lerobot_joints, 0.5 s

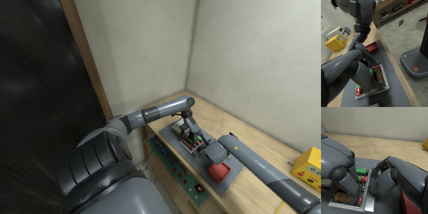R joints 69 8 -78 68 -147 53 -69, 534 235 54, 1 52 -85, 98 -17 -10, 15, tips 17 24 123, 25 67 125, 6 44 75, -13 40 67. L joints 16 54 -13 96 93 -89 -58, 481 309 79, -18 -1 -98, -16 99 2, 37, tips 17 -9 124, 27 -81 125, 6 -44 75, -13 -40 67. Torso joints 707. Base. Camera 98 66 654, 47 63 -62, 80 -60 0
{"right_j1.pos": 69.1, "right_j2.pos": 8.5, "right_j3.pos": -78.2, "right_j4.pos": 67.9, "right_j5.pos": -146.6, "right_j6.pos": 52.6, "right_j7.pos": -69.3, "right_grip.pos": 16, "right_thumb_x.pos": 17.2, "right_thumb_y.pos": 23.7, "right_thumb_z.pos": 123.3, "right_index_x.pos": 25.3, "right_index_y.pos": 66.8, "right_index_z.pos": 124.6, "right_middle_x.pos": 5.6, "right_middle_y.pos": 43.8, "right_middle_z.pos": 74.9, "right_ring_x.pos": -13.1, "right_ring_y.pos": 40.2, "right_ring_z.pos": 66.8, "left_j1.pos": 15.9, "left_j2.pos": 54.4, "left_j3.pos": -13.0, "left_j4.pos": 96.1, "left_j5.pos": 93.0, "left_j6.pos": -89.0, "left_j7.pos": -57.6, "left_grip.pos": 39, "left_thumb_x.pos": 17.2, "left_thumb_y.pos": -9.1, "left_thumb_z.pos": 123.6, "left_index_x.pos": 26.7, "left_index_y.pos": -81.4, "left_index_z.pos": 124.9, "left_middle_x.pos": 5.6, "left_middle_y.pos": -44.3, "left_middle_z.pos": 75.3, "left_ring_x.pos": -13.1, "left_ring_y.pos": -39.9, "left_ring_z.pos": 67.0, "t1.pos": 706.8, "forward.pos": 0.0, "left.pos": 0.0, "turn_left.pos": 0.0}

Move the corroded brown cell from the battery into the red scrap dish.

{"right_j1.pos": 68.3, "right_j2.pos": 6.7, "right_j3.pos": -79.4, "right_j4.pos": 64.8, "right_j5.pos": -147.4, "right_j6.pos": 51.8, "right_j7.pos": -69.8, "right_grip.pos": 17, "right_thumb_x.pos": 6.2, "right_thumb_y.pos": 22.8, "right_thumb_z.pos": 123.3, "right_index_x.pos": 25.3, "right_index_y.pos": 67.9, "right_index_z.pos": 124.6, "right_middle_x.pos": 5.6, "right_middle_y.pos": 43.8, "right_middle_z.pos": 75.0, "right_ring_x.pos": -13.2, "right_ring_y.pos": 40.2, "right_ring_z.pos": 67.1, "left_j1.pos": 17.2, "left_j2.pos": 52.8, "left_j3.pos": -14.9, "left_j4.pos": 93.6, "left_j5.pos": 91.9, "left_j6.pos": -88.7, "left_j7.pos": -57.8, "left_grip.pos": 34, "left_thumb_x.pos": 16.7, "left_thumb_y.pos": -12.9, "left_thumb_z.pos": 123.6, "left_index_x.pos": 26.3, "left_index_y.pos": -79.9, "left_index_z.pos": 125.0, "left_middle_x.pos": 5.6, "left_middle_y.pos": -43.3, "left_middle_z.pos": 75.3, "left_ring_x.pos": -13.1, "left_ring_y.pos": -40.9, "left_ring_z.pos": 67.0, "t1.pos": 705.6, "forward.pos": 0.0, "left.pos": 0.0, "turn_left.pos": 0.0}
